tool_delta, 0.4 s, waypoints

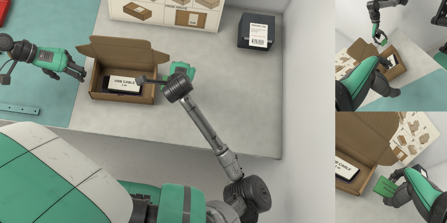R 48 923 435, 1 100 0, 17 0 99, 51, tips 15 13 124, 24 79 125, 6 79 125, -10 43 56, -22 42 51. L -298 926 455, 21 98 1, -97 21 9, 74, tips 15 -3 125, 23 -91 126, 6 -91 125, -10 -41 66, -22 -39 59. Base. Camera 1829, 2 94 34, 100 -3 0

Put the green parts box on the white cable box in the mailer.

R663490501500500494485t501508499i500496499m500495499r500499501l500500500 L500500500500500500501t500500500i500501500m500500500r500500500l500500500 B500500500
